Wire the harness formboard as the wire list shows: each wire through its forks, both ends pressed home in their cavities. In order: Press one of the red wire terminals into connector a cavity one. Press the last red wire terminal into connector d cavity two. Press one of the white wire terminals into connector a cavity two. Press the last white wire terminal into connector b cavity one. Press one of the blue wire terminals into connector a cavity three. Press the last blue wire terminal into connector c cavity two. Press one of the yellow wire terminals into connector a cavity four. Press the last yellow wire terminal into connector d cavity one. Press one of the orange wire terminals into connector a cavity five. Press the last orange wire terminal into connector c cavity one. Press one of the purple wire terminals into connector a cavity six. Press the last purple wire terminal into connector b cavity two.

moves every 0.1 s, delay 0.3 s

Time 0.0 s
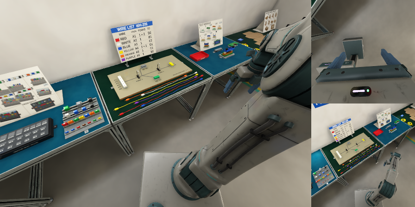C552 R602601348500600501600500498110e553522278

hold
R500497500
R500490500e500491500
R500482500e500482500
R500476500e500477500
R500476500e500478500
R500479500e500478500
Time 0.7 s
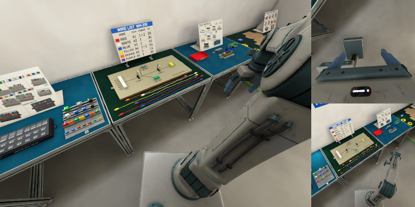C552 R602601348500600501600500499110e553523278

R500486500e501481501
hold
hold
hold
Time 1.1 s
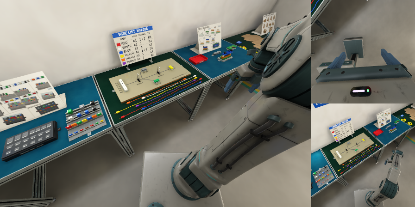C552 R602601348500600501600500499110e553523278

hold
hold
B501500498
B505500492
B512500482
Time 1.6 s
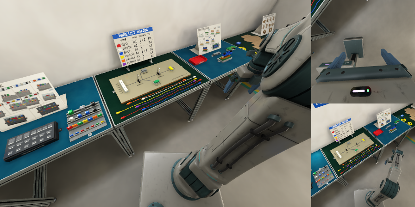C552 R602602348500600501600500499110e553522278

B520499469
B528499458
R501500500 B534498448
R501500500 B540498441
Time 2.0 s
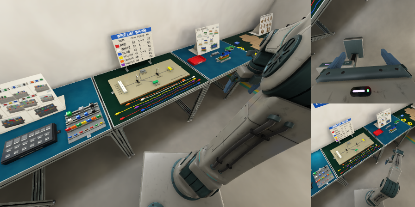C552 R602601348500600501600500499110e553522278

B545497433
B549497428
B552496421
R501500500 B555496418
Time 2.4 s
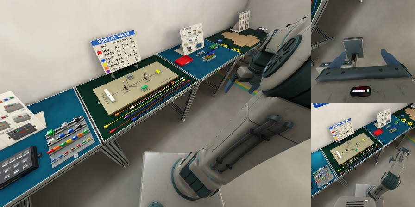C552 R602601348500600501600500499110e554522280

B556496416
B556496417
B556495417
B554496420
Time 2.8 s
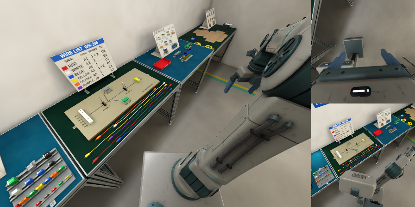C552 R602601348500600501600500499110e553522278

B551496426
B546497432
B542497438
B536498447
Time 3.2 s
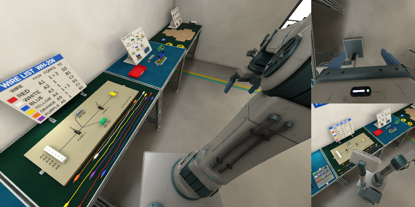C552 R602601348500600501600500499110e553522278

B530498456
B523499467
B516499477
R499500500 B508499489
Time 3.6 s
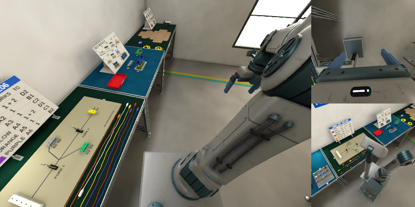C552 R602602348500600501600500499110e554522279

B503499498
B501499508
B503499517
B505499527
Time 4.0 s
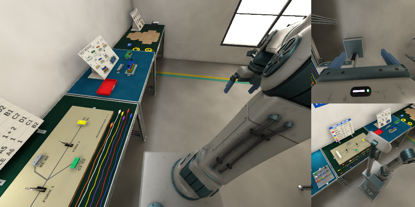C552 R602602348500600501600500498110e553522277

R499500501 B506499536
B507500545
B509500552
R499500500 B511500560
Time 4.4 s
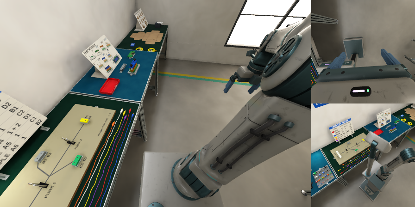C552 R602602348500600501600500499110e553522278

R499500501 B512500567
B513500574
B514500579
B515500585
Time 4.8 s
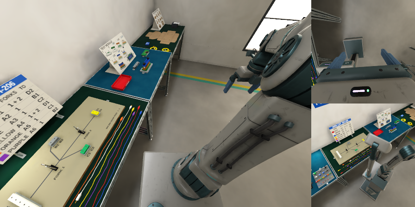C552 R601602348500600501600500499110e552522279

R500500501 B515501589
B515501592
R499500500 B516501593
B516501593
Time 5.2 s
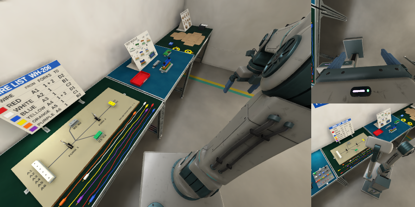C552 R601601348500600501600500499110e553522278

B516501593
B516501592
B516501589
B515501586
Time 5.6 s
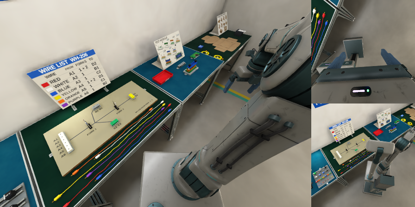C552 R601602349500600501600500499110e553522278

B514501582
B513501576
B513501570
B511501563
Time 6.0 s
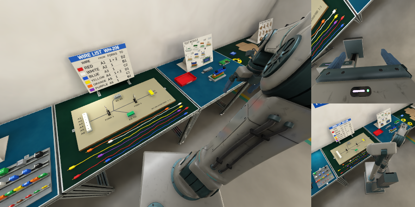C552 R601602349500600501600500499110e552522279

R501500500 B510500555
B508500547
B507500538
B505500529
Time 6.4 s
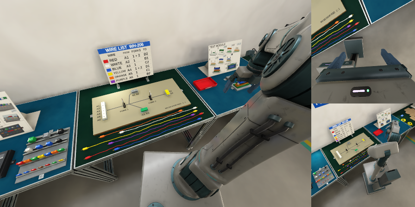C552 R601602349500600501600500499110e553522278

R500500499 B504500519
B502500509
R501500499
hold
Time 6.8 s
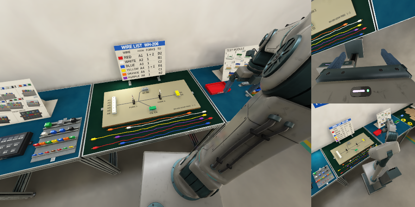C552 R601602349500600501600500499110e553522278

hold
hold
R499500500500500500489 B500500500
R493502500498501501500
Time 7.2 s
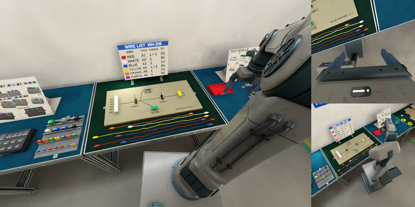C552 R601602348500600501600500499110e553522278

R485505500496502502490
R473510500493504504500
R462513500490506506489
R451516500487508508500
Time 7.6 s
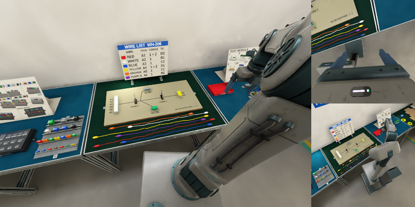C552 R600602348500600500600500498099e553522278

R446517501486509509489
R445518501485509509500
R445518501485509509489
R444518501485509509500
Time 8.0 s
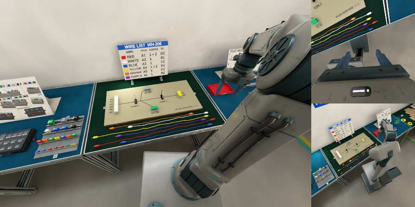C552 R586607348492599487599507490078e553523281

R444517501485509509490
R444517501486509509500
R444517501486509510489
R444517501486509510500
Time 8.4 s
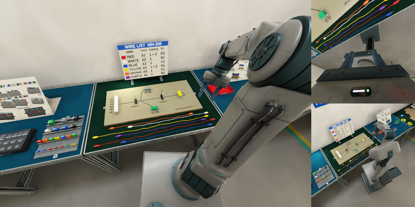C552 R560615348475591466595516473046e555526292

R445516502485509509489
R445516502485509509500e507516531
R445516503486509509500
R445516503486509509500
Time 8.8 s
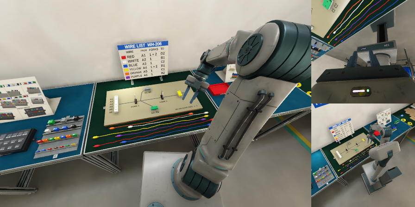C552 R540621348461580454589520459035e556529300

R444516503487510508500
R444517505490512506500
R446518505492514503497
R446519506495516499500
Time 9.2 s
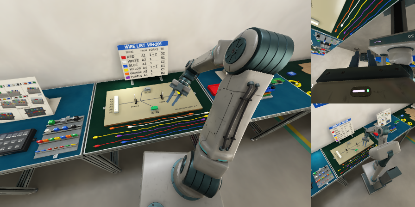C552 R517628349446563444581519444024e558536313

R446520507497517496500
R446520507499518494500
R447521507499519493500
R447521508499519492500
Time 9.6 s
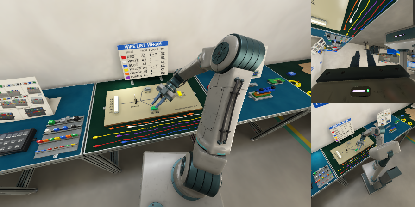C552 R491636350433554449566513426021e552542323

R447521509499519492500
R448521508500518493500
R451520508500518493500
R458517507500516494500
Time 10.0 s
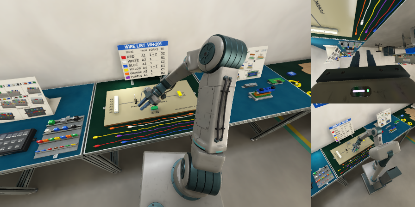C552 R469645353428560465546505412021e543544326

R467513506500512495500
R482507504501507497500
R494503502501503499500
hold
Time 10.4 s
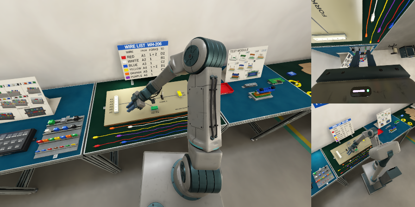C552 R450653355427565481525500403021e534547329

hold
hold
hold
R497501496500500502500
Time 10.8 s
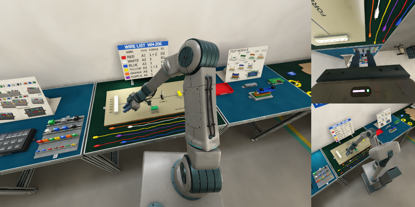C552 R447654356427567484521500402021e532547329

R492504490499499504500
R485508480497498507500
R479511473496498509500
R475514466496497512500
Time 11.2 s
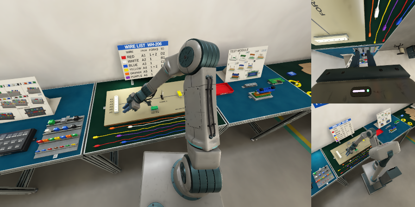C552 R446654355426565484522500402021e533547330

R472515462496497512500
R471516461496497510500e508544530
R471517461e499541525
R473519461501499499500e485528515
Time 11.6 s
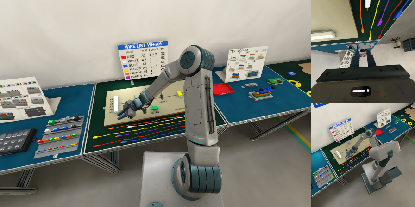C552 R436660341418552477526498403021e537560341

R474521461503500493500e462506500
R474522462505501490500
R475521465505501488500
R479517471505501489500
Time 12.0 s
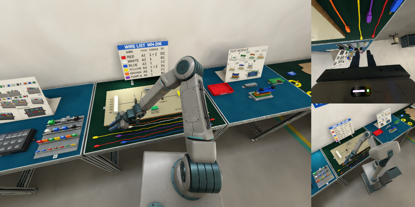C552 R426667326417550475528498404021e535571347

R484513478504501491500
R491507488503501495500
R497503496
hold
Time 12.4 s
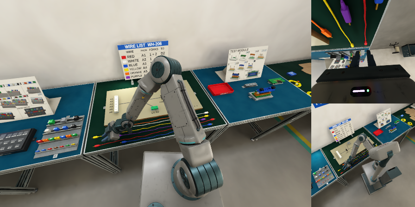C552 R417675313426564479527500404021e510565339

hold
hold
R489510495500501499500
R479520492500502499500
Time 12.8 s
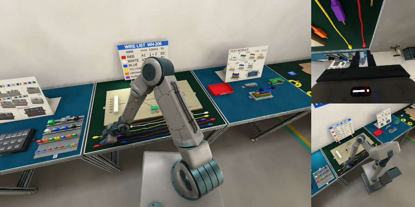C552 R415676311427566481526501403021e503562333

R475525491
R479521494500501500500
R487517497
R492514499
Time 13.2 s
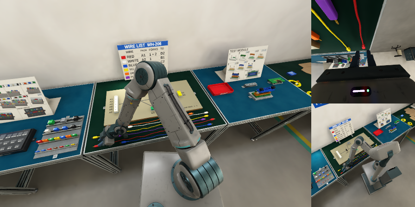C552 R409683308428567482524500403021e494567331

R496509499
R498504500
hold
hold
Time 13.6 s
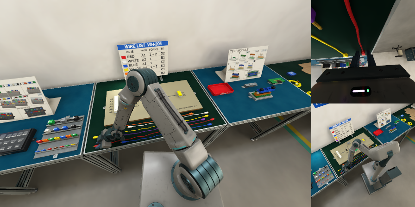C552 R405688307428567482524500403021e488572330

R498501500500500500497
R498498500500500500493
hold
R500498500
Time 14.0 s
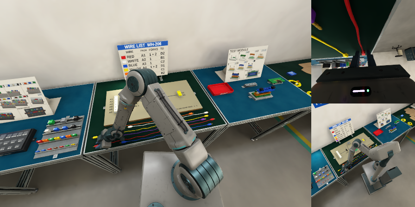C552 R404688307427566482524500403021e488572331

hold
hold
hold
R500500500500500500496
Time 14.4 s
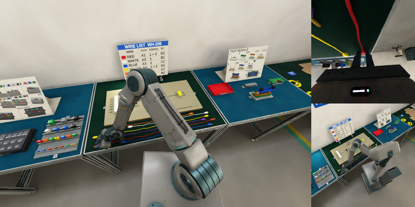C552 R404687307427566482524500403014e488572330

hold
R500500500500500500486
hold
hold
hold
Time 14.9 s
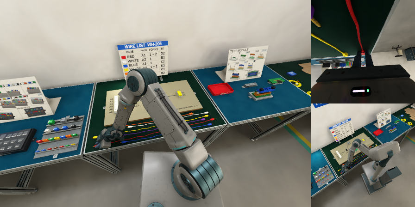C552 R404687307427566482524500403011e488572330

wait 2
R498495499502499498500
R494489498504498497500
R488480497507497495500
R483475496510495493500
R476473494513493491500
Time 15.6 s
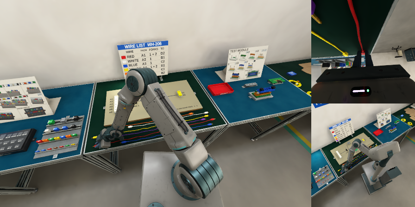C552 R404686307429568483525501403011e488571329

R469474494514493489500
R463477495515493489500
R462479497515493489500
R467482501515493490500
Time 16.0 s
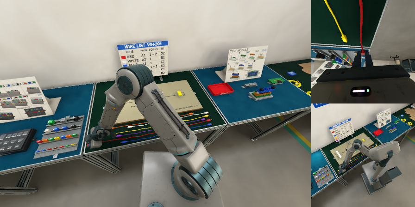C552 R396676305437577488533513407011e484561318

R474484508515493490500
R487488519515492490500
R499491530514492490500
R510494539514493490500
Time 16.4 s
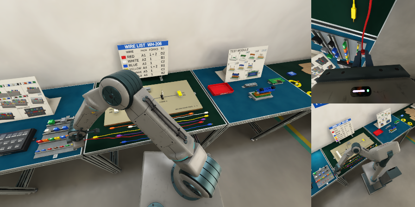C552 R380667305452588502547527416011e476559306

R515495543514493489500
R517495544515493489500
R517496544515493489500
R517495545515493490500e500499500
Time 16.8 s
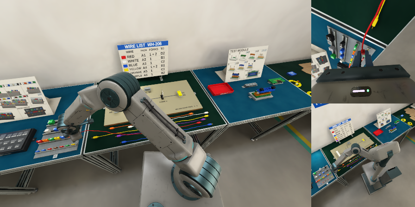C552 R381664317462592513558535427011e475560306

R518496545514492490500
R517495545514491490500
R518495545513491489500
R517494545512490490500
